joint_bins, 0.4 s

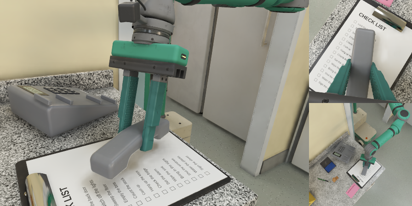R joints 23 89 92 72 103 75 -32, 500 -666 58, 19 -25 -95, -90 -42 -7, 39. Camera 812 -842 283, -76 52 -39, 54 84 6

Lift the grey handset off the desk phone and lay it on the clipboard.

129 122 132 122 131 122 131 0
